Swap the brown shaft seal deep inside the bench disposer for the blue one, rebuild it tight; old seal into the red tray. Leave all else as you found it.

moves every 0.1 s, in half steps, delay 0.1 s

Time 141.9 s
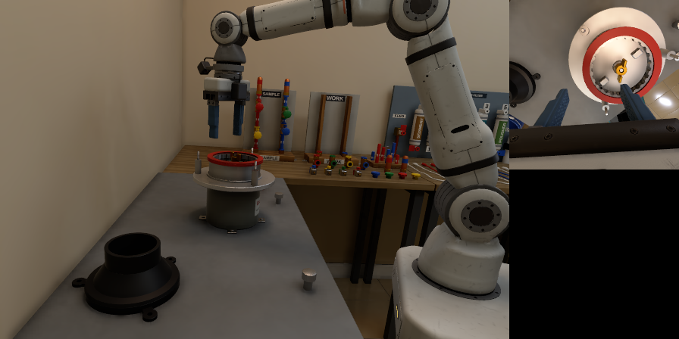C514 R482525441500600500557500582072e572456417

R446528391500446500500
R448534392497446501500
R448540395497446501500
R449544397500448500500
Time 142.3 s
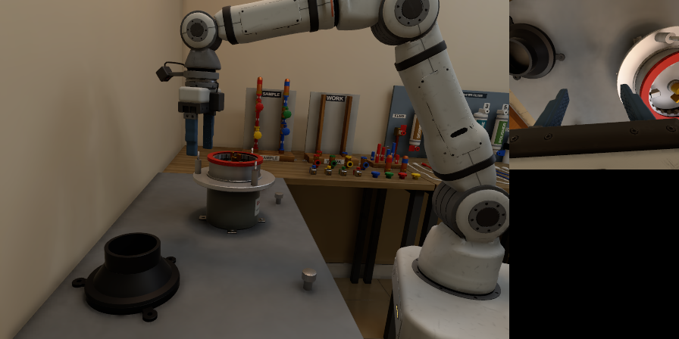C514 R471531417501600500521500598072e563459411

R450546396500448500500
R449548397499446502500
R449550400499448502500
R454550404499456502500
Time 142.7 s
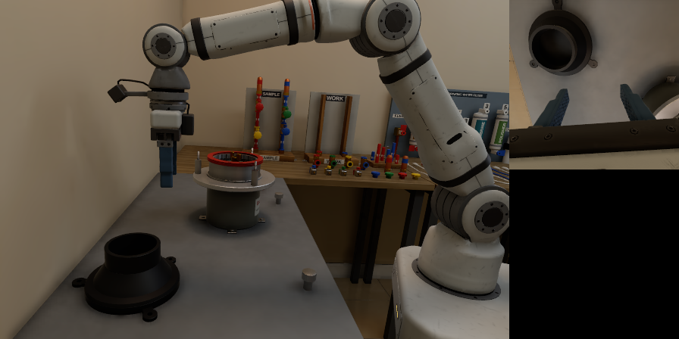C514 R460541395500600501481500598072e552466402

R457548410500464500500
R467538431500478500500
R477526455
R490512479499498502500
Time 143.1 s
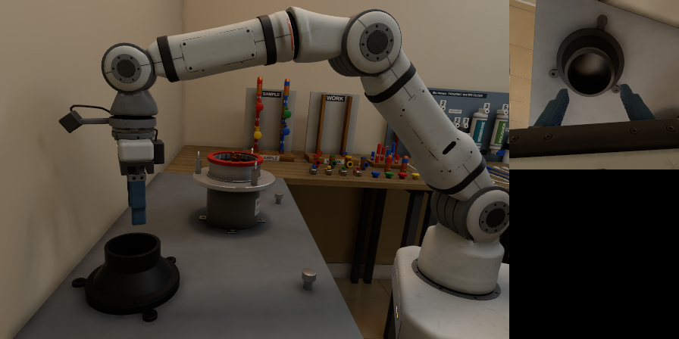C514 R451551378501600501460499592072e541477393

hold
hold
hold
hold
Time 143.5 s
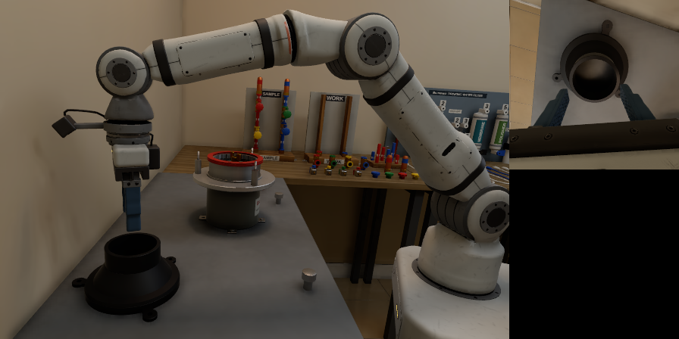C514 R451551377500600501459499591072e541477393

hold
R500508500500500500532
R500516500
R500522500
R502520501
